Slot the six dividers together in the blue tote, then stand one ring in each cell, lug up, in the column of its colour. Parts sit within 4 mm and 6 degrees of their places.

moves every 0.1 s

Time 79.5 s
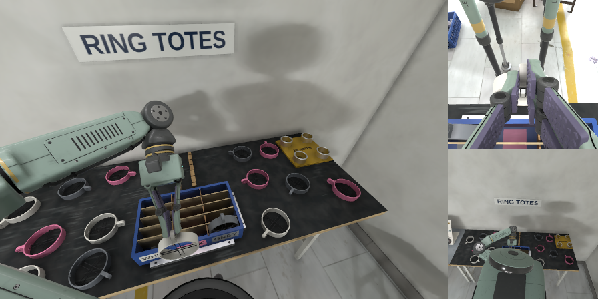C539 R474588294523562425404504474007e416544261 E487540

B525537501
B523534501
B520530500
B516523500
B510515500
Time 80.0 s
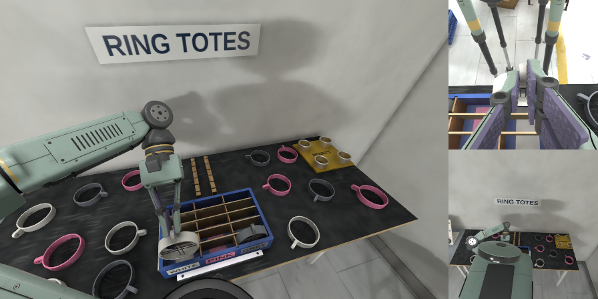C539 R474588294524561425404505473007e418544261 E487540

B505506500
hold
hold
hold
hold
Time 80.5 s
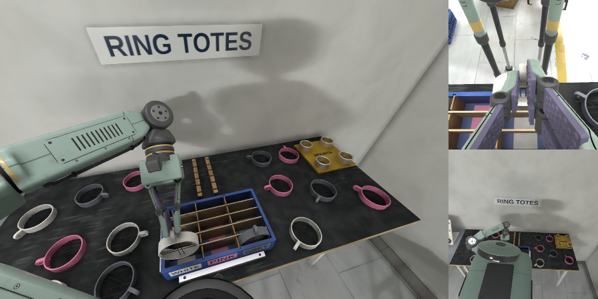C539 R474588294524561425404505474007e416544261 E487540

hold
hold
R500510500
R500521500
R501527500499499500500e495514504
R501530500e496514505
